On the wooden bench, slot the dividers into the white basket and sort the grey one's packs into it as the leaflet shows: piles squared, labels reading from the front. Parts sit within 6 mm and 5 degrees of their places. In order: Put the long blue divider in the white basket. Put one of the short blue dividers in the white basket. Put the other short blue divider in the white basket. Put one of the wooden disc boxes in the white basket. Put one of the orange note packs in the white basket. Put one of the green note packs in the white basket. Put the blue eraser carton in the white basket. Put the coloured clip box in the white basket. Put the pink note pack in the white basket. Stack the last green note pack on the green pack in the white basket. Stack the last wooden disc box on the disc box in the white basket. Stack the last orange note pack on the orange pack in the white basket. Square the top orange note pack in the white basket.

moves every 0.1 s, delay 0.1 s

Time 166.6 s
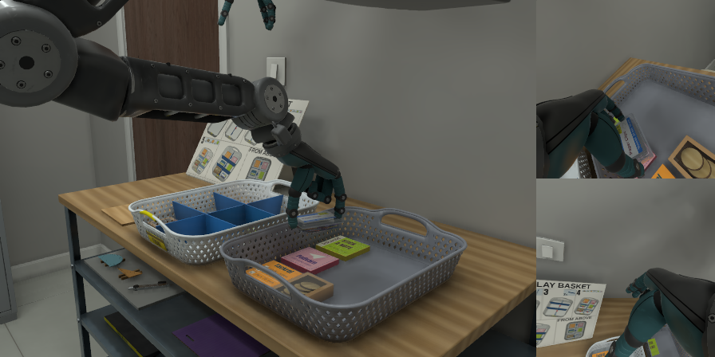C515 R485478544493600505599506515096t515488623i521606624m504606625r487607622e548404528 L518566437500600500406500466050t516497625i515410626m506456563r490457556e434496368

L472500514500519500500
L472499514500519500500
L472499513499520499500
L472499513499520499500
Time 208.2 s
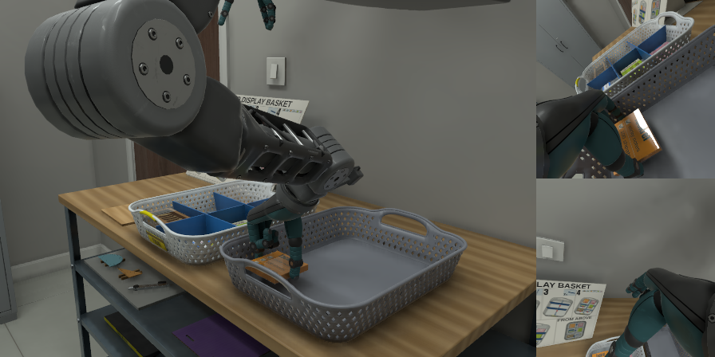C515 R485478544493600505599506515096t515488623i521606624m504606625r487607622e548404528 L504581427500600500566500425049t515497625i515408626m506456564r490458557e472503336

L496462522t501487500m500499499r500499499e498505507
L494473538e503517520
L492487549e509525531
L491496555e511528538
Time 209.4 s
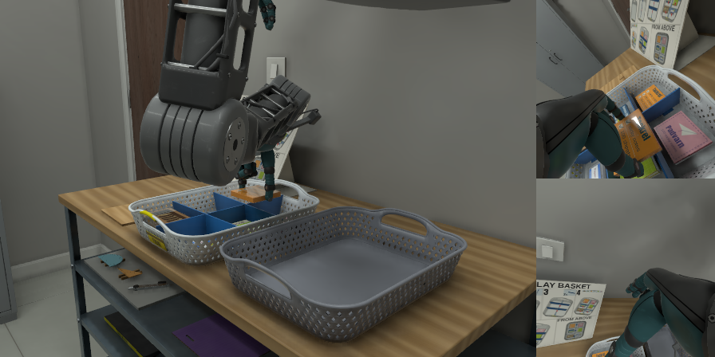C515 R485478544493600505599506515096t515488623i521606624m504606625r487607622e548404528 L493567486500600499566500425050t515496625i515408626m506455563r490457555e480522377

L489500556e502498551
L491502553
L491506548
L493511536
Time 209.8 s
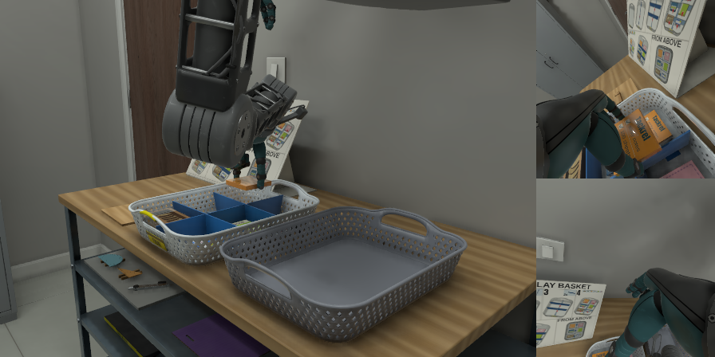C515 R485478544493600505599506515096t515488623i521606624m504606625r487607622e548404528 L488568511500600499566500425050t515497625i515408626m506455563r490457555e481521403

L496516521
L498515508
L499508501
hold
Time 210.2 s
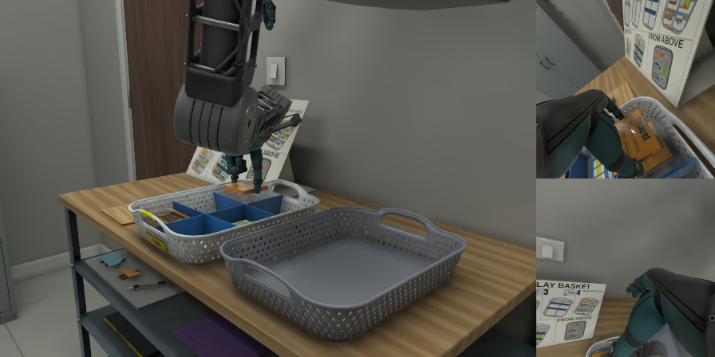C515 R485478544493600505599506515096t515488623i521606624m504606625r487607622e548404528 L487574517500600499565500424050t515497625i515408626m506455563r490457555e482520409

hold
hold
hold
L501506500
L501513500
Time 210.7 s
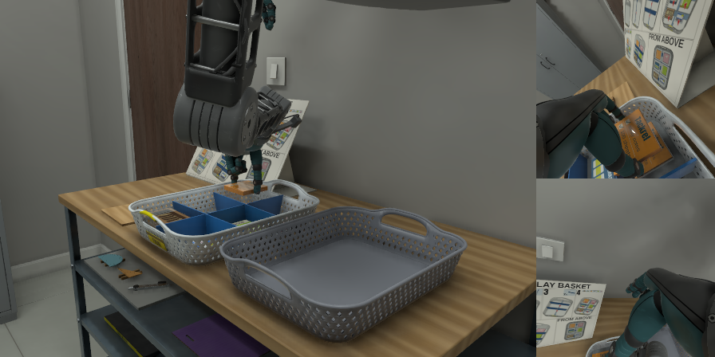C515 R485478544493600505599506515096t515488623i521606624m504606625r487607622e548404528 L487574517500600500565500424050t515497625i515408626m506455563r490457555e482520408

L501519500
L501521501
L500518500
L500513500
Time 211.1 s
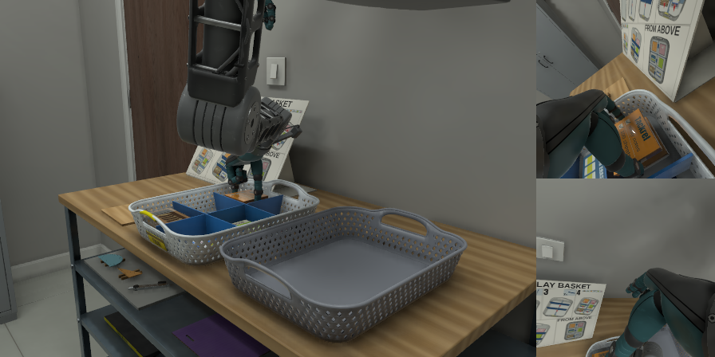C515 R485478544493600505599506515096t515488623i521606624m504606625r487607622e548404528 L488582517500600500566500424050t515497625i515408626m506455563r490457555e483520409

L500510500
L500508500t502490500i500509500
L500504500t501497500i500503500
Lt500501500i500499500
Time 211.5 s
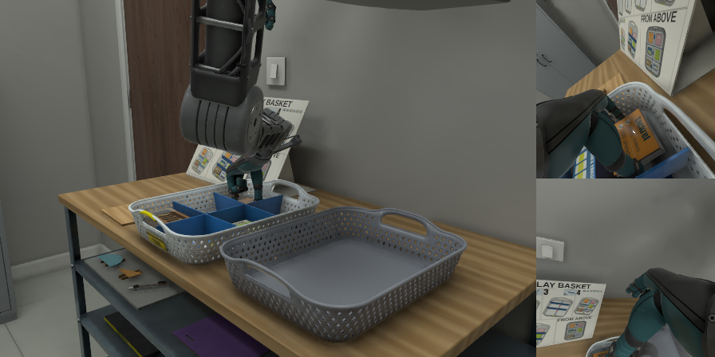C515 R485478544493600505599506515096t515488623i521606624m504606625r487607622e548404528 L488586517500600500565500424050t515497625i515408626m506455563r490457555e484519410

hold
hold
hold
L500492500
L500483500t499499500i500502500e494500498
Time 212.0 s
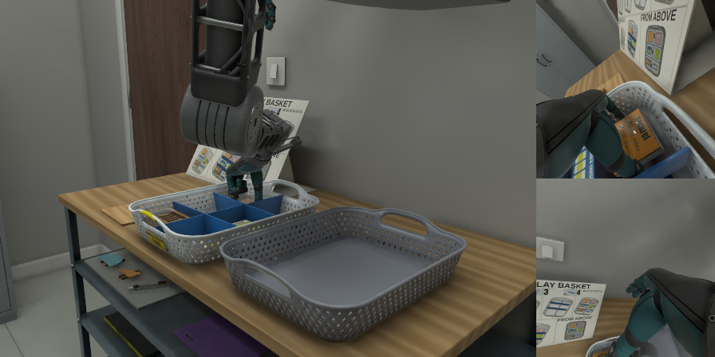C515 R485478544493600505599506515096t515488623i521606624m504606625r487607622e548404528 L488586517500600500565500424053t516498625i515406626m506455563r490457555e484519410

L500472500t499498500
L500464500
L499457496i500501501
L497455489t500500501i500500501
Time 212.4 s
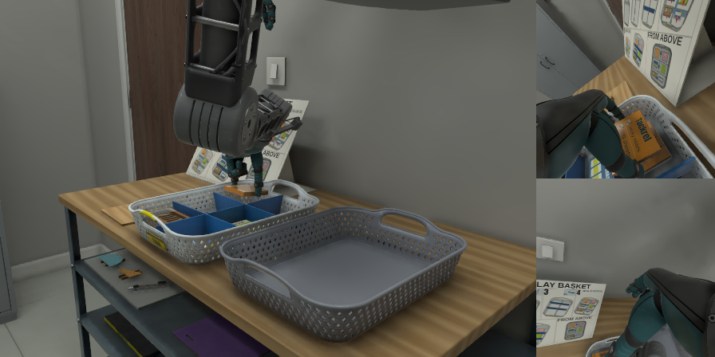C515 R485478544493600505599506515096t515488623i521606624m504606625r487607622e548404528 L488573517500600500565500424052t515498625i515407626m506455563r490457555e482520408

L493464475
L489478461t500502500i500499500e484505465
L487487452t500502500i500498500e481504456
L486491450t500506499i500496499m500501505r500502504
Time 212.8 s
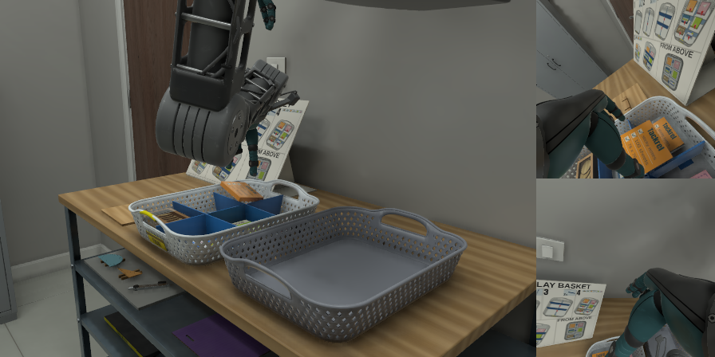C515 R485478544493600505599506515096t515488623i521606624m504606625r487607622e548404528 L484559504500600500566500424054t515499625i515406627m506455563r490457555e478521399

L486492451t500506499i500496499m500502507r500503506
L486492451t500506499i500495499m500501508r500503507
L486492450m500500506r500501506
L487492450t500504499i500497499m500499504r500500504
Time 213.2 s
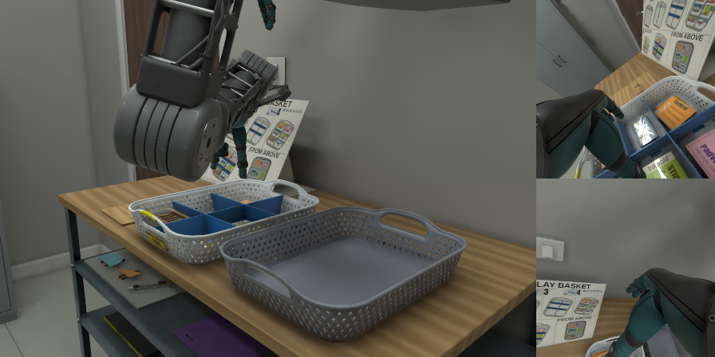C515 R485478544493600505599506515096t515488623i521606624m504606625r487607622e548404528 L478556483500600500566500425063t515506624i515399625m506457570r490460562e472521378

L486492451m500500503r500499503e481481451
L486492452t500503499i500497499
L487493456m500500501r500500501
L490494460t500502500
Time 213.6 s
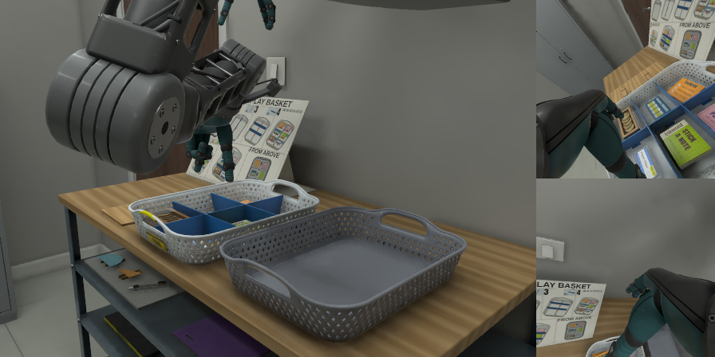C515 R485478544493600505599506515096t515488623i521606624m504606625r487607622e548404528 L472552460500600500566500425067t515510623i515398625m506457574r490459566e463510352

L492495469500501500500i500497499
L493496478
L496498489
hold
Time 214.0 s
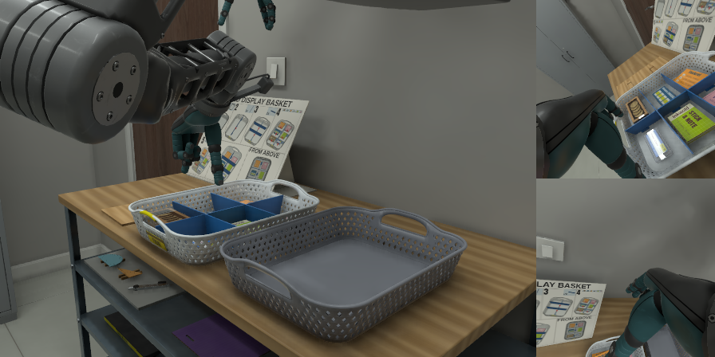C515 R485478544493600505599506515096t515488623i521606624m504606625r487607622e548404528 L469550450500600500565500424069t514511623i515397624m506457574r490460566e459502342

hold
L500500500
hold
hold
L502502508500499500500
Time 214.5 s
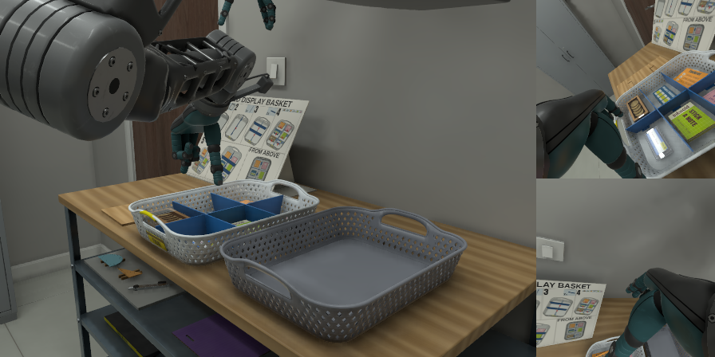C515 R485478544493600505599506515096t515488623i521606624m504606625r487607622e548404528 L470550449500600500565500424069t514511623i515397624m506457574r490460566e459502342

L505504518i500501500
L509506529500498500500t500499500i500499500
L511507536500498500500t501500500i500501500e516527538
L514508543500497500500t500499500i500498499e518528545
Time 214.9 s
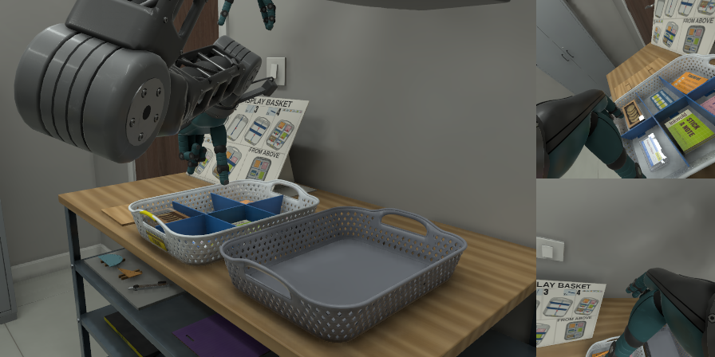C515 R485478544493600505599506515096t515488623i521606624m504606625r487607622e548404528 L473553460500600500567500426067t515510623i515399625m506457574r490460566e465511353

L514509547500497500500t500498501i500499500e520525549
L515510549500497500500e521521551
L515510548500497500500t500498501e520515550
L515510548500497500500e519511549
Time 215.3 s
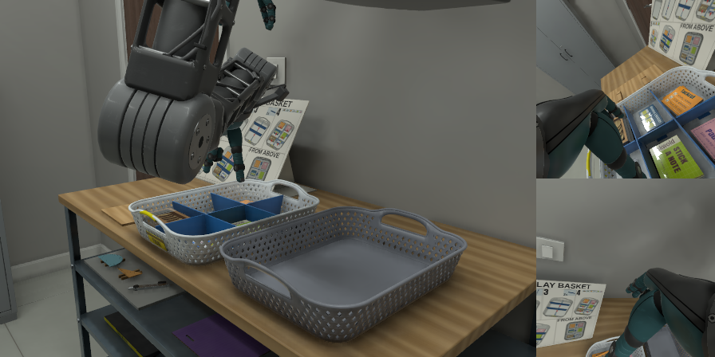C515 R485478544493600505599506515096t515488623i521606624m504606625r487607622e548404528 L478556478500600500570500429066t515509624i515399625m506457574r490460566e471519370

L515510548500497500500i500501500e519507549
L515509549501497500500t500494501i500505501m500500499r500500499e518503548
L515509549501497500500t500498500i500502500m499500500r501500500
L514510548501497500500t500496501i500504501m500500499r500500499
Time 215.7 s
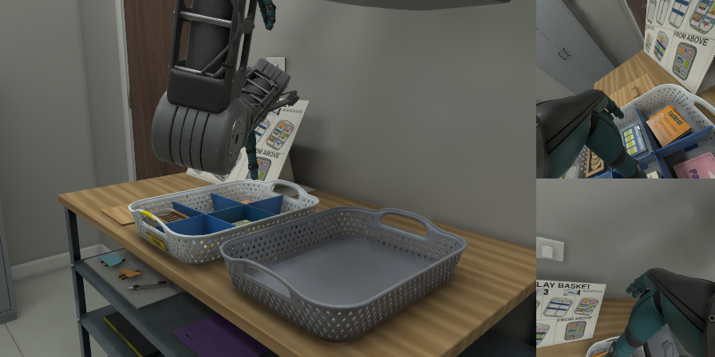C515 R485478544493600505599506515096t515488623i521606624m504606625r487607622e548404528 L484560499500600500573500432060t515505625i515402626m506456574r490460566e479522391

L514513546500497500500t500502500i500499500m500500501r500500501
L512519538501497500500t500501500e504490540
L509525527501498500500t500501499e491489531
L502525513e486491520
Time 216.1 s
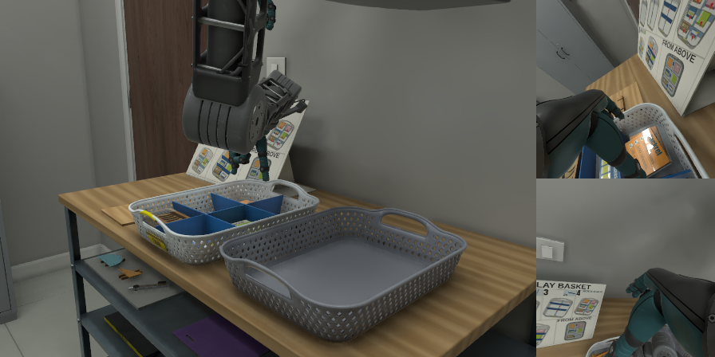C515 R485478544493600505599506515096t515488623i521606624m504606625r487607622e548404528 L490568518500600500576500435061t515505625i515401626m506457575r490460566e483518414

L500520504e488494510
L500511500e492497504
L500504500
hold
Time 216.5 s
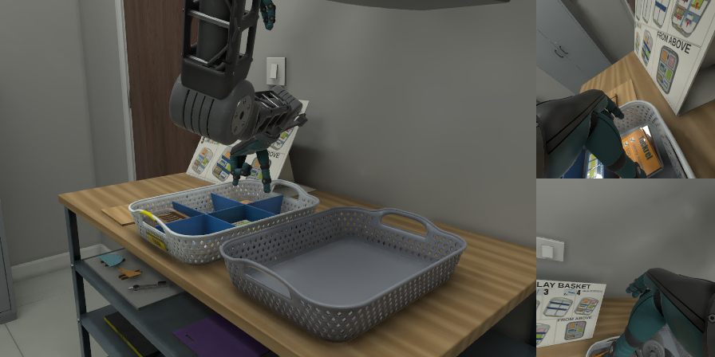C515 R485478544493600505599506515096t515488623i521606624m504606625r487607622e548404528 L490574520500600500576500435061t515505624i515401626m506456575r490460567e480516416

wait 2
L500503500
L500505501
L500506501e498498504
L500505502e497498504
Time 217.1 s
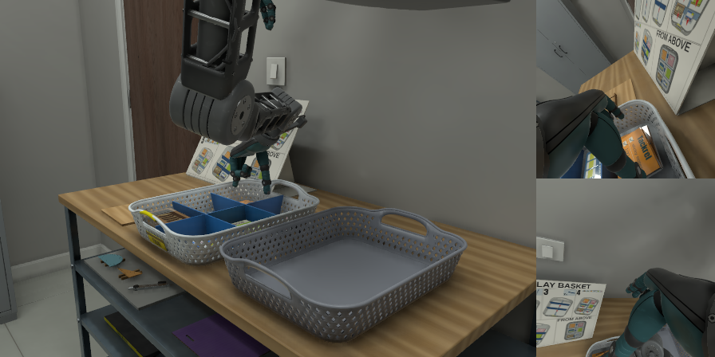C515 R485478544493600505599506515096t515488623i521606624m504606625r487607622e548404528 L490575520500600500576500435061t515505624i515401626m506456575r490460567e480516416

L500505501e498498504
L501506500e499499503
L500506500e498499502
L499506500e498499502
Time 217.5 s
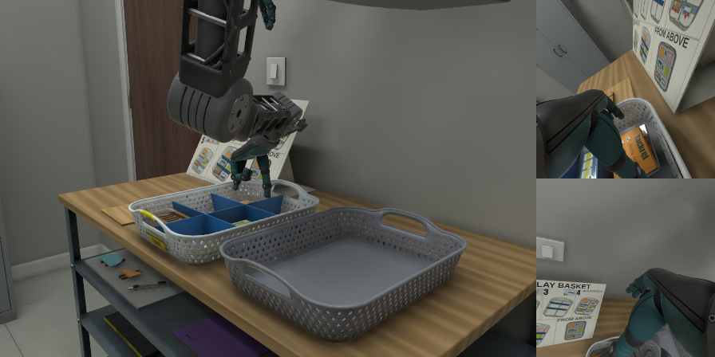C515 R485478544493600505599506515096t515488623i521606624m504606625r487607622e548404528 L490578520500600500576500435061t515505624i515401626m506456575r490460567e479515418

L500505500e498499502
L500505500e499499502
L500506500e499499502
L500506500e499499502
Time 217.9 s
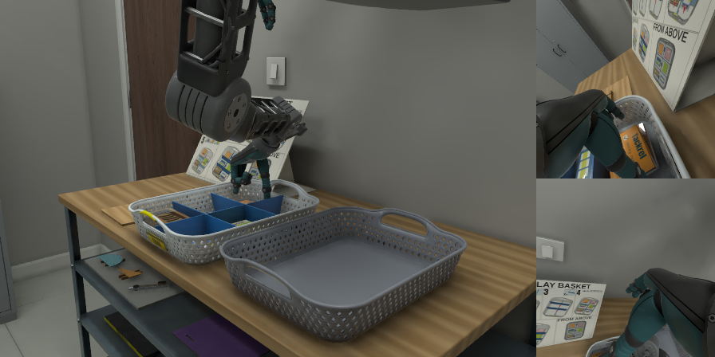C515 R485478544493600505599506515096t515488623i521606624m504606625r487607622e548404528 L490580520500600500576500435061t515505624i515401626m506456575r490460567e478515418

L500506500e499499502
L500505500e499499502
L500506500500499500500e499499503
L500506500e499499503
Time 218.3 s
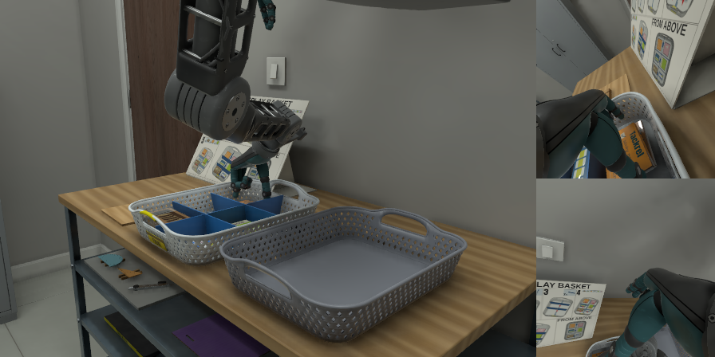C515 R485478544493600505599506515096t515488623i521606624m504606625r487607622e548404528 L490582520500600500576500435061t515505624i515401626m506456575r490460567e478515419

L500505500e499499502
L500505500e499498502
L500505500e499499502
hold
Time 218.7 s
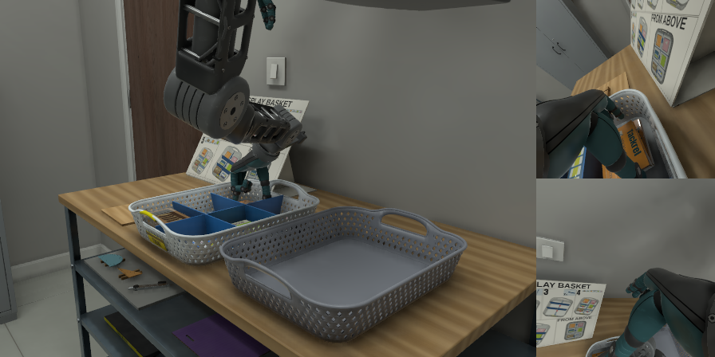C515 R485478544493600505599506515096t515488623i521606624m504606625r487607622e548404528 L490585520500600500577500436062t515506624i515401626m506456575r490460567e477514420

L500501500
hold
hold
Lt500494500i500503499
Le497498502
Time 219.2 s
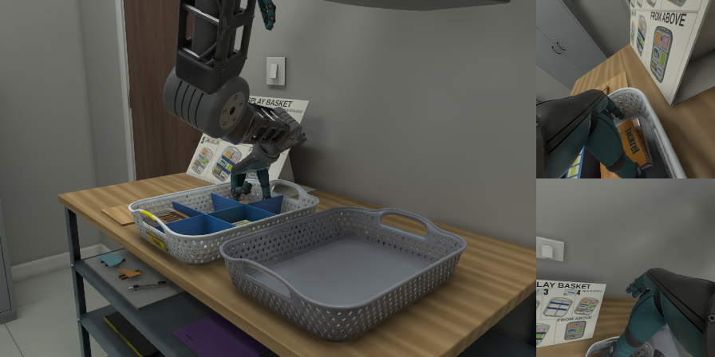C515 R485478544493600505599506515096t515488623i521606624m504606625r487607622e548404528 L490585520500600500577500436061t515505624i515402626m506456575r490460567e477514421

Lt500494500i500503499
Lt500494500i500505500
Lt500494500i500507500
Lt500499500i500502500
Lt500494501i500507501m500500499r500500499
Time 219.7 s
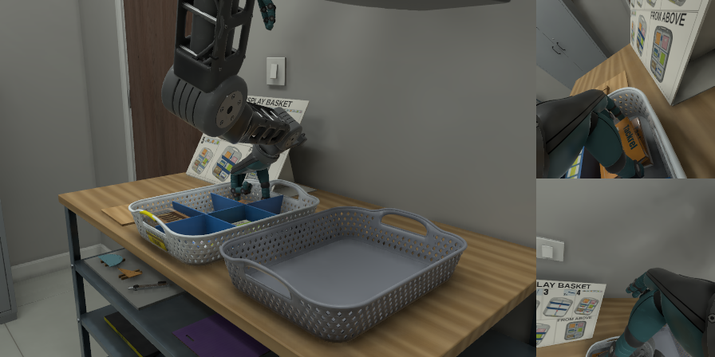C515 R485478544493600505599506515096t515488623i521606624m504606625r487607622e548404528 L490586520500600500577500436051t515498624i515407625m506456575r490460567e476514421

Lt500487501i500512501m500500497r500500497
Lt501483500i501516501
Lm500500497r500500497
Lm500500497r500500497
Lt500485500m500500497r500500497
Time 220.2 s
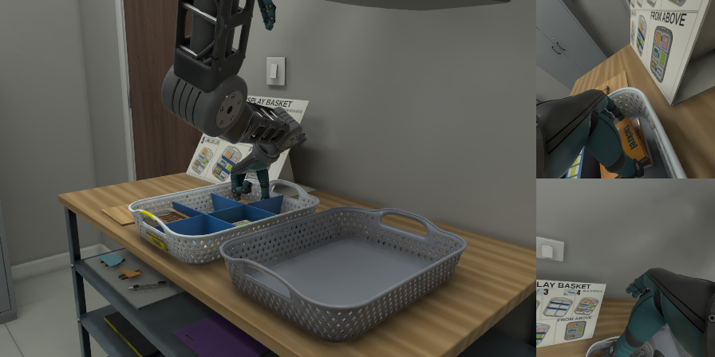C515 R485478544493600505599506515096t515488623i521606624m504606625r487607622e548404528 L490586520500600500577500436049t516496625i515408625m506456571r490460563e476514421

Li501516500m500500497r500500497
hold
Lm500500497r500499497
L500499500500501500500
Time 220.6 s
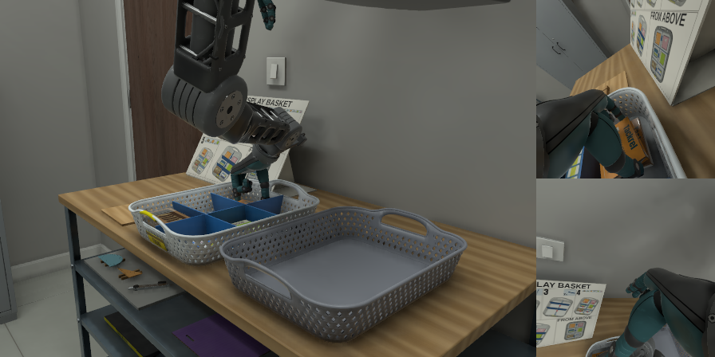C515 R485478544493600505599506515096t515488623i521606624m504606625r487607622e548404528 L490586520500600500577500436049t515497625i515409625m506456568r490460560e476514421

L502498501500503500500m500500497r500499498
L503497501500505500500
L503498501500508500500m500499498r500499498
L502499501500510500500
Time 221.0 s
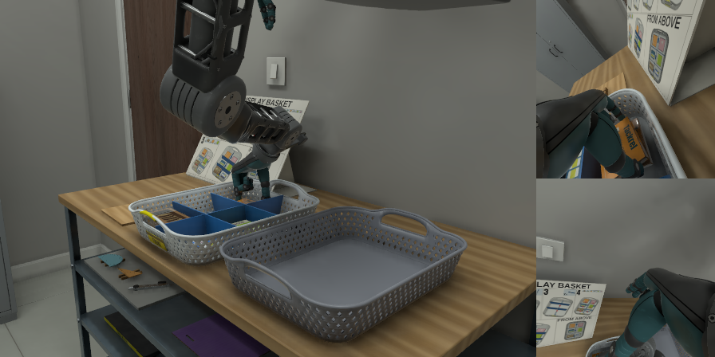C515 R485478544493600505599506515096t515488623i521606624m504606625r487607622e548404528 L491585521500600500574500433049t515497625i515409625m506456565r490458557e475514421

L502500501500510500500
L502501500500509500500
L502502500500506499500
L501503500500503500500t500491500i500509500
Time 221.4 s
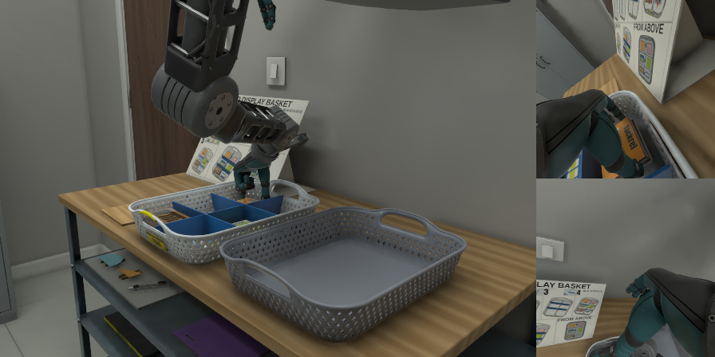C515 R485478544493600505599506515096t515488623i521606624m504606625r487607622e548404528 L492585521500600500564500423050t515497625i515409625m506455564r490458556e473513419

L500502500500501500500t500499500i500501500
Lt500502500i500498500
Lt500504500i500496500
hold
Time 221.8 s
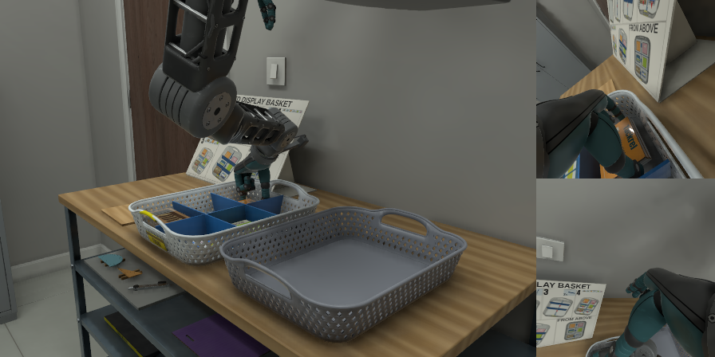C515 R485478544493600505599506515096t515488623i521606624m504606625r487607622e548404528 L492586521500600500561500421052t515498624i515407625m506455564r490458556e472513419

Lm500500501r500500501
Lm500501505r500501505
Lm500501507r500503506
Lm500501507r500502506
Lm500500505r500501505
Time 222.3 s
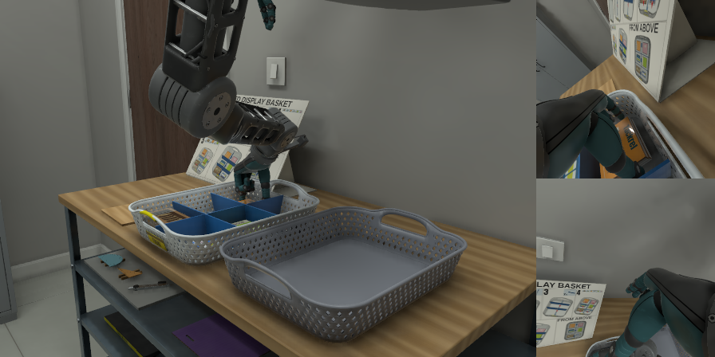C515 R485478544493600505599506515096t515488623i521606624m504606625r487607622e548404528 L492586521500600500561500421056t515501624i515404625m506457569r490460561e472513419

Lm500500503r500500504
Lm500500502
hold
L500496500
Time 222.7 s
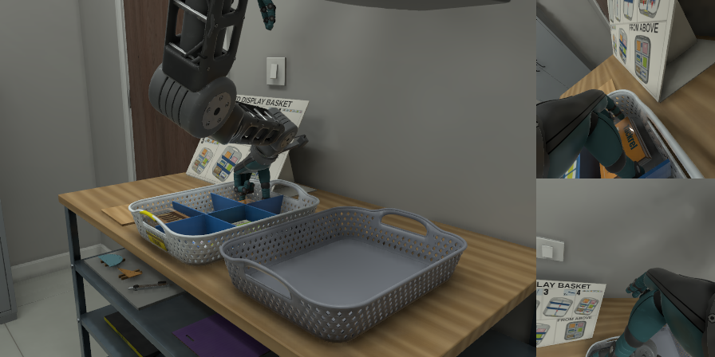C515 R485478544493600505599506515096t515488623i521606624m504606625r487607622e548404528 L492586521500600500561500421056t515501624i515404625m506457574r490460565e472513419

L500488500e493498500
L500477500e490497500
L500466501e489497499
L499458498t500501500e487497496
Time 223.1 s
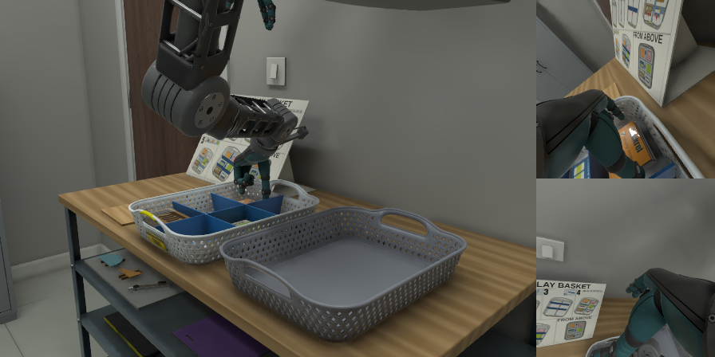C515 R485478544493600505599506515096t515488623i521606624m504606625r487607622e548404528 L492579521500600500561500421056t515501624i515404625m506457574r490460566e470513419

L497454491e484497492
L492460479t500502500i500498500
L488474464t500502500
L483485453t500503500i500497500
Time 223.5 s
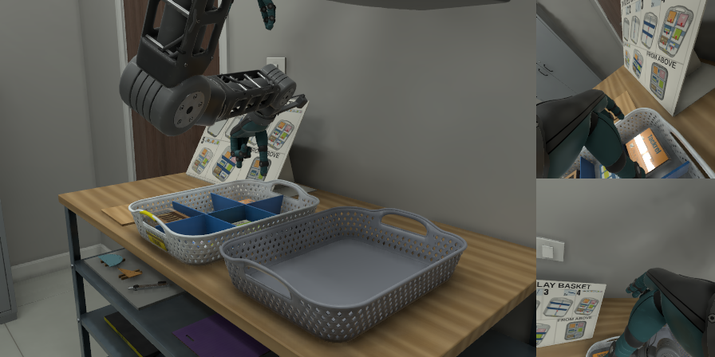C515 R485478544493600505599506515096t515488623i521606624m504606625r487607622e548404528 L490561515500600501561500421058t515503624i515403625m506457574r490460566e463512414

L482490449
L482492449t500503500i500498500e474496455
L482493449499501500500
L481493449t500502500i500498500
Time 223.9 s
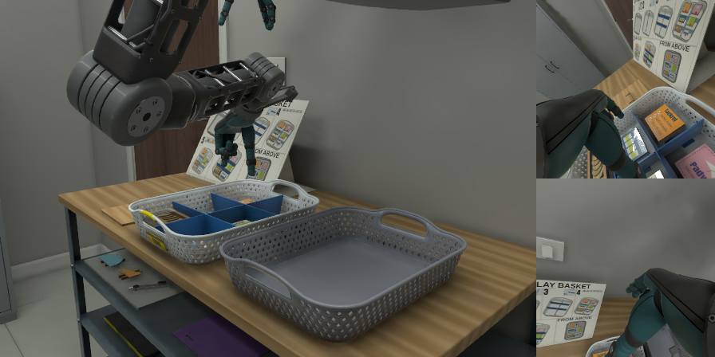C515 R485478544493600505599506515096t515488623i521606624m504606625r487607622e548404528 L482556491500600500561500421064t515507624i515400625m506457574r490460566e450511391

L482493449
L482492450t500502500i500498500e479480453
L481492450e479475453
L482492452t500502499i500498499e481471454
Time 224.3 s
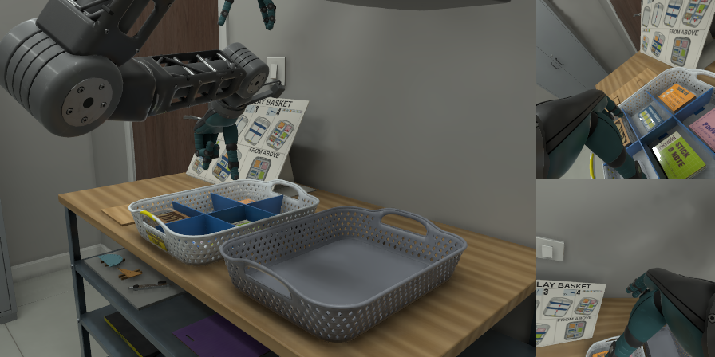C515 R485478544493600505599506515096t515488623i521606624m504606625r487607622e548404528 L475553472500600500561500421067t515509624i515397625m506457574r490460566e444506375

L484493455e484469457
L487494462t500502500i500497499e487470464
L489496471e490475473
L493497481e494483483
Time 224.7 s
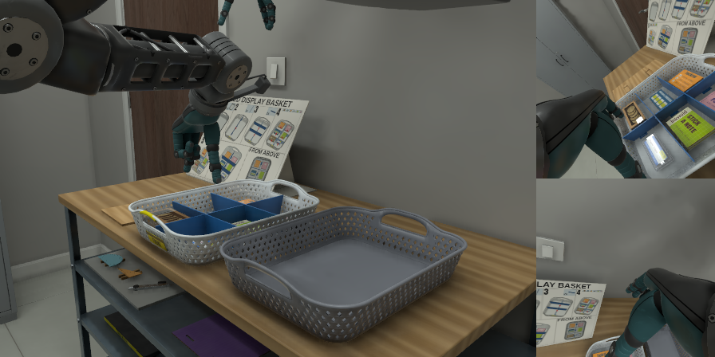C515 R485478544493600505599506515096t515488623i521606624m504606625r487607622e548404528 L469551453500600500561500421068t515511624i515398625m506457574r490460566e437493356

Le497492493
hold
L500500501
hold
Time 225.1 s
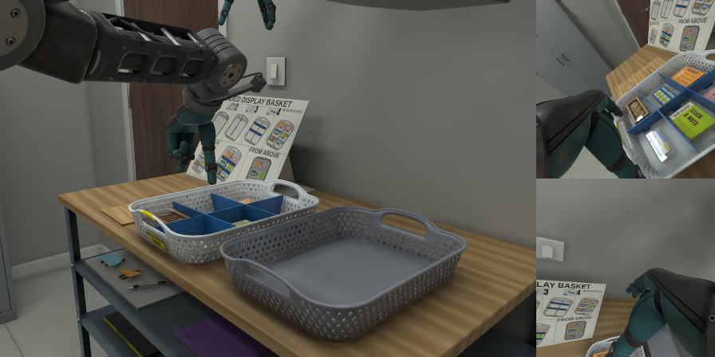C515 R485478544493600505599506515096t515488623i521606624m504606625r487607622e548404528 L468550450500600500561500421070t515512623i515396624m506457574r490460566e435488352

hold
L500500500
hold
hold
